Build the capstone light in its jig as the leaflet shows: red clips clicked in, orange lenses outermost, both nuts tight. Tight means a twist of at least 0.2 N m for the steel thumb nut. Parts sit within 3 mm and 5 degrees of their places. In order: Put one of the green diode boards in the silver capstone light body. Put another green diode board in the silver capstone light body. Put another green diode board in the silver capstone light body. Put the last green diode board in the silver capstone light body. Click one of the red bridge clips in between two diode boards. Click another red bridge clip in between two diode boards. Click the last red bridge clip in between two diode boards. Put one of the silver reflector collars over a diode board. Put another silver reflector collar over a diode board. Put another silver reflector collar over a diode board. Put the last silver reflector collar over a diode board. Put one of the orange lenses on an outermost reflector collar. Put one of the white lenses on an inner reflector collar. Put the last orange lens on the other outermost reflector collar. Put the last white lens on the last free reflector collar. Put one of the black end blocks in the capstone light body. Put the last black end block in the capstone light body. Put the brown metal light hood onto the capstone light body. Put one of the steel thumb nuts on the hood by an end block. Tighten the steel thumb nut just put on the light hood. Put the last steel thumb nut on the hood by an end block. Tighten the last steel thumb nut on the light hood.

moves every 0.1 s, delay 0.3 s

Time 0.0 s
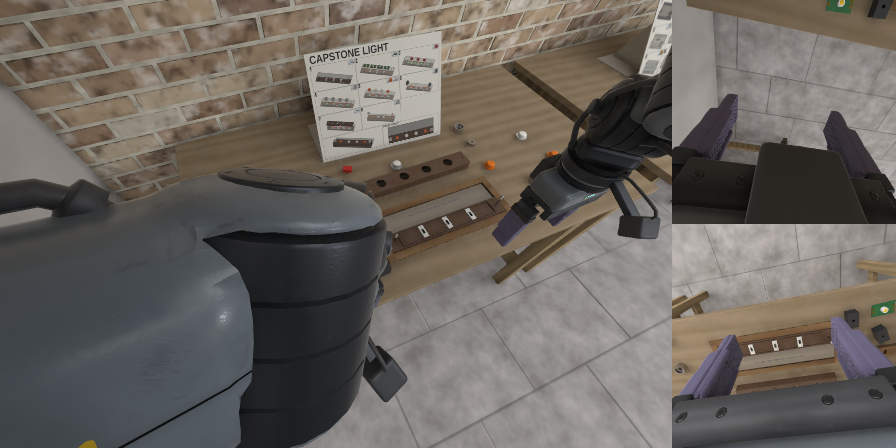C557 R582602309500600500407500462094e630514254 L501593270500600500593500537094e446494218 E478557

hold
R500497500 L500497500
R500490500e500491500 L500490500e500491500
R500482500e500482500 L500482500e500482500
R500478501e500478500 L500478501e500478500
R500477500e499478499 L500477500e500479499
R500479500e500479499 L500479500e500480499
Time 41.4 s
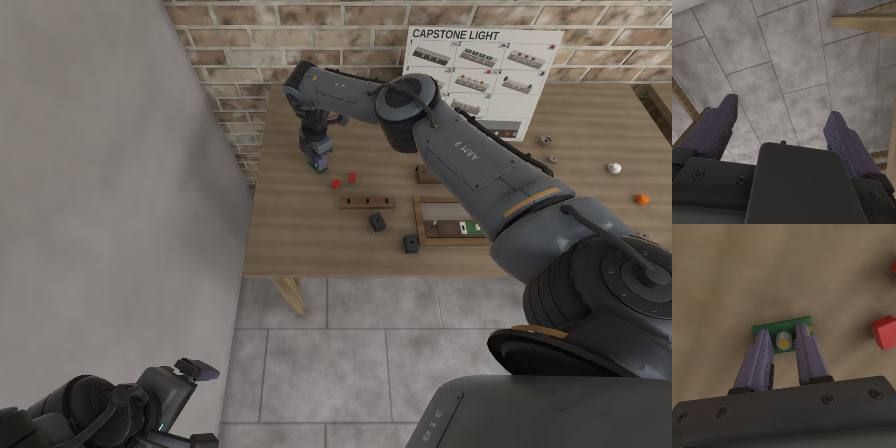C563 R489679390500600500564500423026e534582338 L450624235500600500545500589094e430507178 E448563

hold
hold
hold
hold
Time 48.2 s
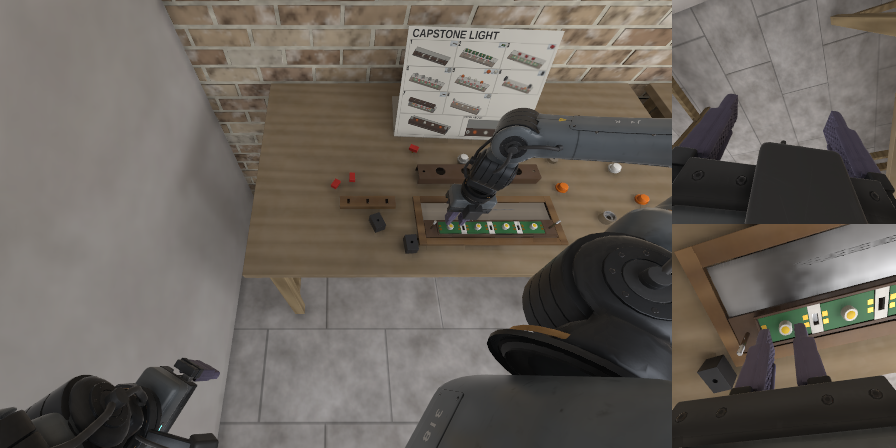C563 R581665336500600500599500484023e638564304 L450624235500600500545500589094e430507178 E448563

R491498539500529500500
R490500539500528500500
R490500539501528500500
R491500539501529500500
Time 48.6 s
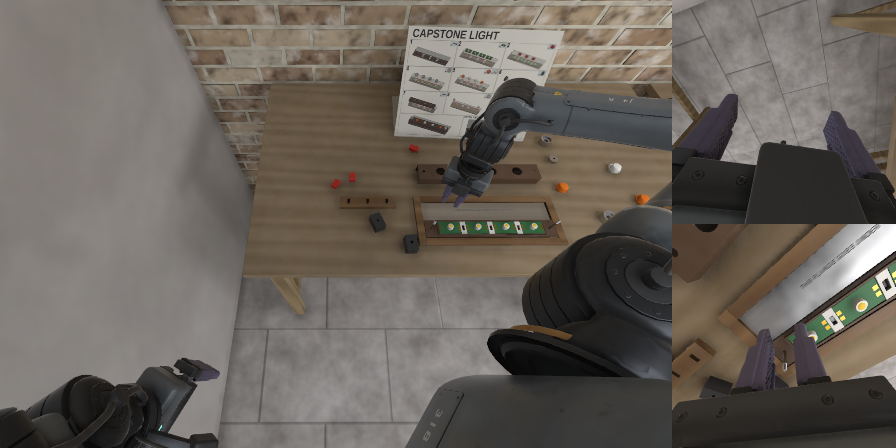C563 R578662351500600500582500443023e633565312 L450624235500600500545500589094e430507178 E448563

R492500539500529500500
R491500539500528500500
R490499539501528500500
R491499539501528499500
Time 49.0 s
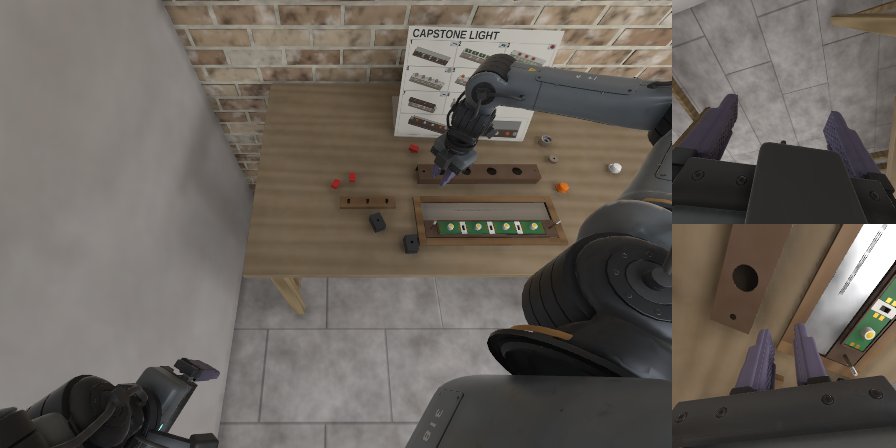C563 R574662368500600500549500413023e624567322 L450624235500600500545500589094e430507178 E448563

R491500539500528500500
R491500540501529500500
R491500540501528500500
R491503537501527500500
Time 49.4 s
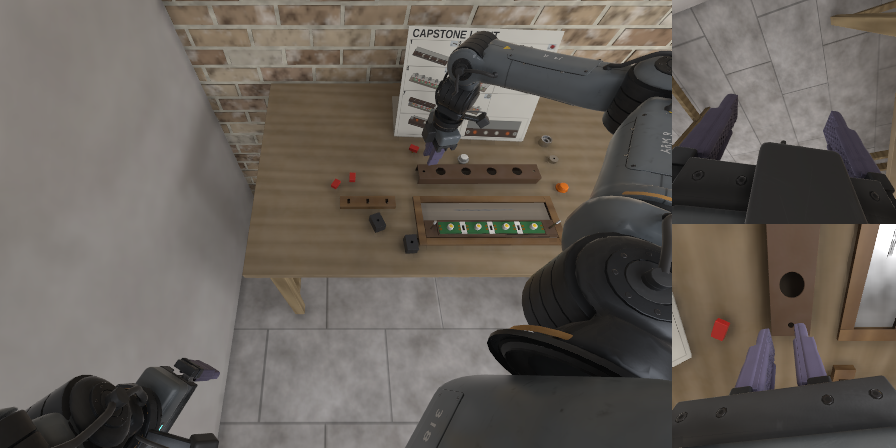C563 R570662386500600500508500400023e612568332 L450624235500600500545500589094e430507178 E448563

R492506532500525500500e463503517
R496508519500519500500
R498506509501513500500
R502505501501507499500
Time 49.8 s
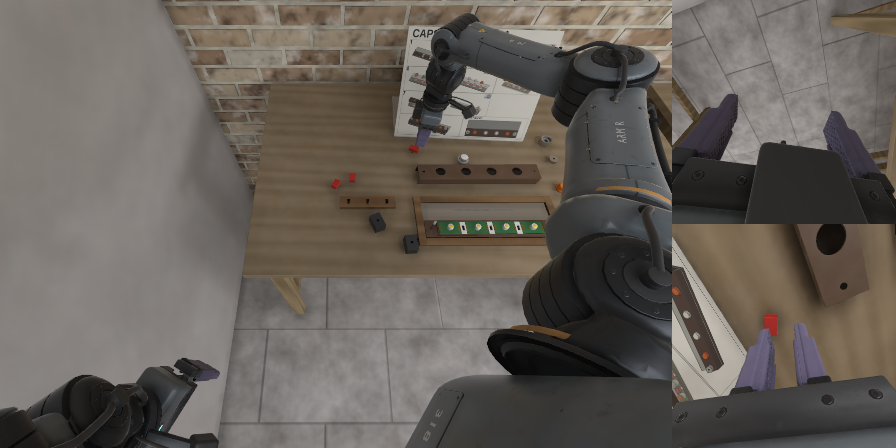C563 R566664402500600499466499406023e595571340 L450624235500600500545500589094e430507178 E448563

hold
hold
hold
R500509500500500500505
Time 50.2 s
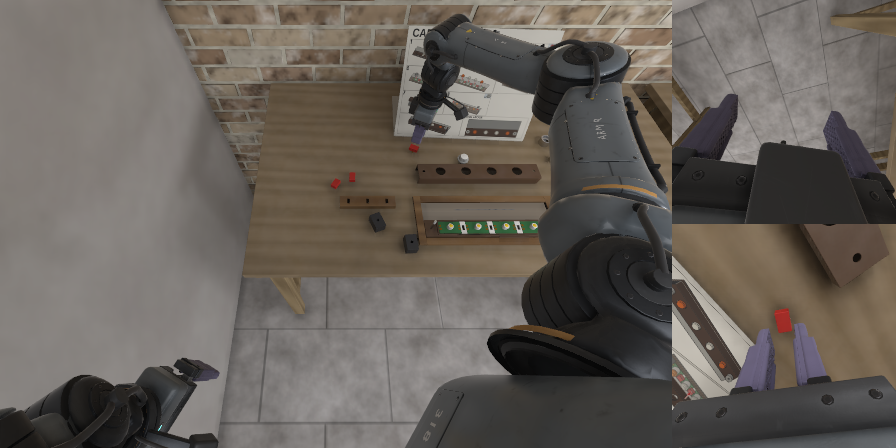C563 R566665404500600501454501411023e593571341 L450624235500600500545500589094e430507178 E448563

R500518501
R499522500499500500500
R500521500
R500517500
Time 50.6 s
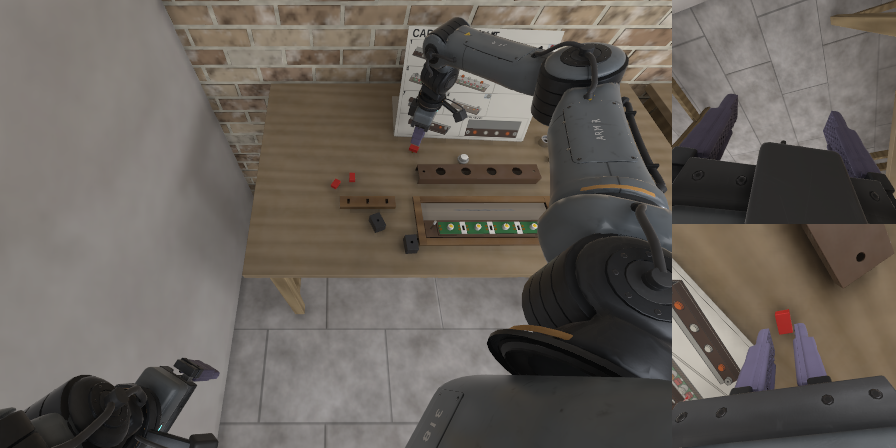C563 R565669404500600500454501411023e591573341 L450624235500600500545500589094e430507178 E448563

R501513500
R500507501
hold
R500500500
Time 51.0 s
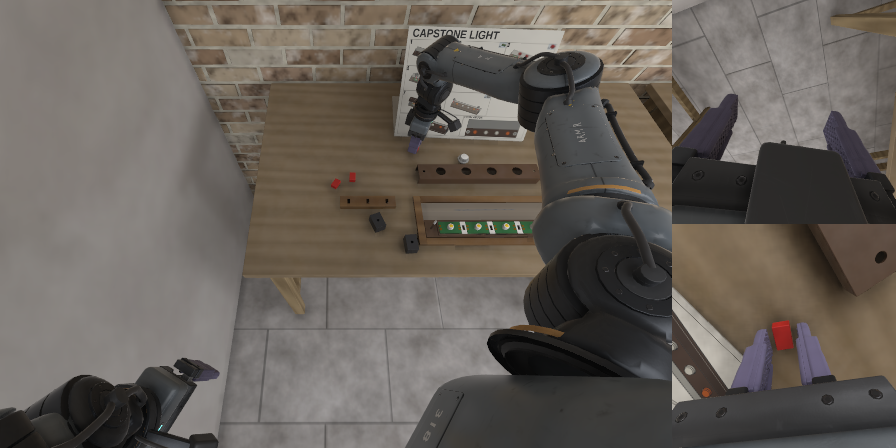C563 R565677404500600500454500411028e588576342 L450624235500600500545500589094e430507178 E448563

hold
hold
hold
R500500500500500501472
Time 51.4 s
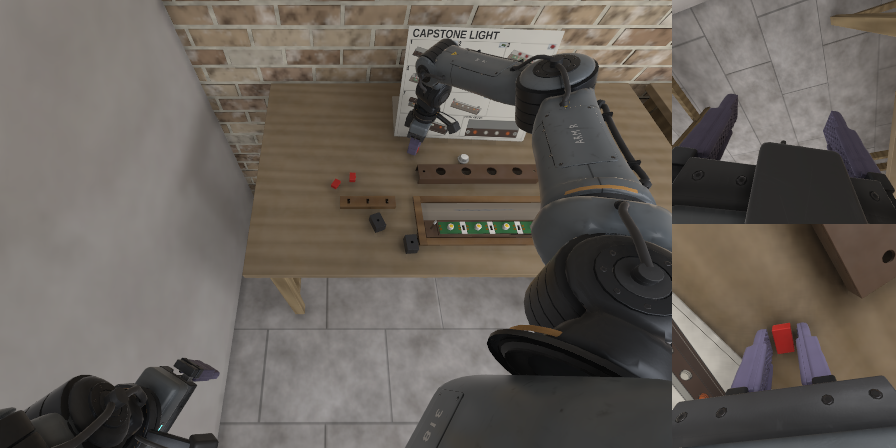C563 R565677404500600500454500411028e588576342 L450624235500600500545500589094e430507178 E448563

hold
R500500500500500500500
hold
hold
hold
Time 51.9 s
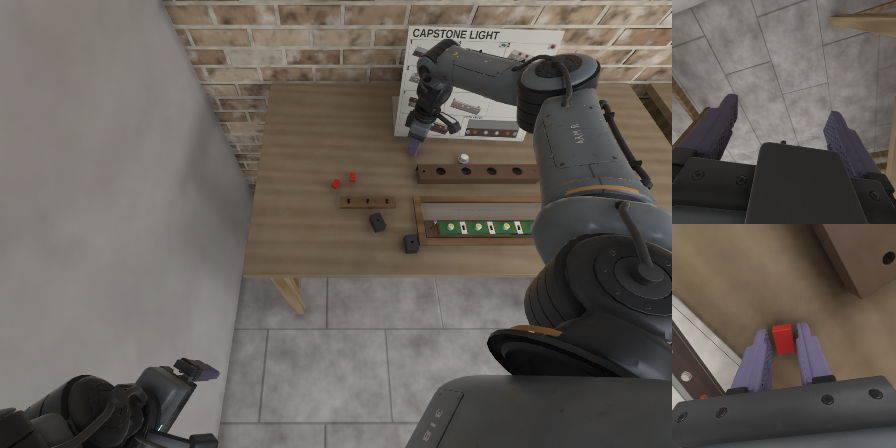C563 R565677404500600500454500411028e588576342 L450624235500600500545500589094e430507178 E448563

hold
hold
hold
hold
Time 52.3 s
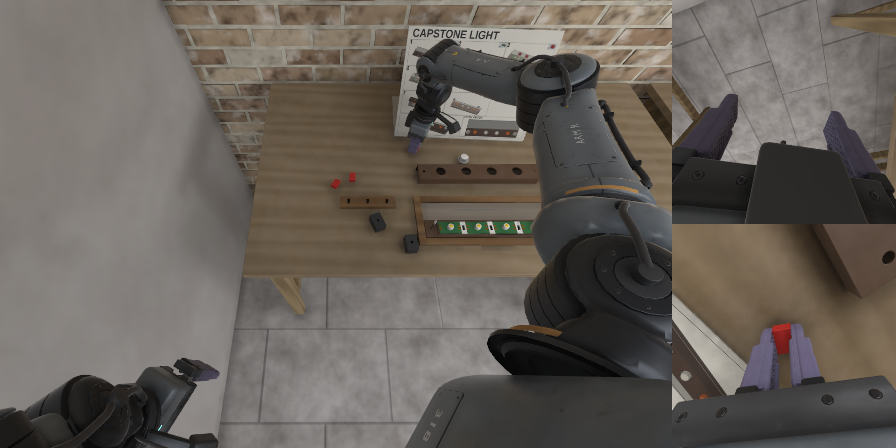C563 R565677404500600500454500411017e588576342 L450624235500600500545500589094e430507178 E448563

R500487500
R501473499
R507463494500497500500
R514462485500493500500
R524475474499492500500
R532491464499493500500
